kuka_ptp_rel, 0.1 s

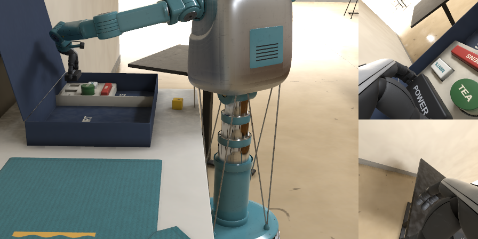R joints 2 111 -18 131 61 -30 49, 399 -368 208, 0 0 -100, 98 20 0, 68, tips 15 5 124, 21 88 126, 4 88 126. L joints 49 75 -53 68 116 -55 -60, 474 527 127, 0 -1 -100, -81 59 -1, 91, tips 15 7 124, 21 -100 125, 4 -100 125. Torso joints 343. Base. Camera -1497 1379 690, 76 -55 -34, -58 -81 2

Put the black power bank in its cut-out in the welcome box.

R: GRIP(68.9)
L: PTP_REL {A1 -0.28, A2 -1.43, A3 0.20, A4 -2.66, A5 0.14, A6 -0.10, A7 -1.82}
L: GRIP(76.2)
